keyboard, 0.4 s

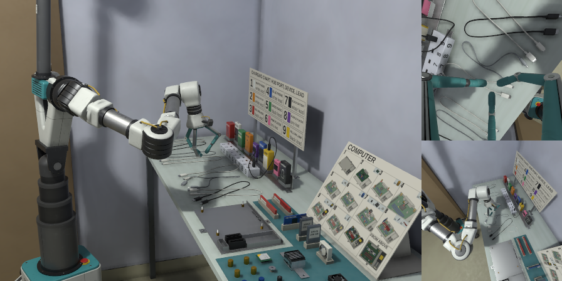R -24 705 1913, 17 99 4, -95 17 -26, 23, tips 0 -18 167, 16 9 167, -16 9 167. Base. Camera 796, 0 31 95, 100 -1 0

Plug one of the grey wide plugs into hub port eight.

> a45 f44 s18 k1 e4 j5
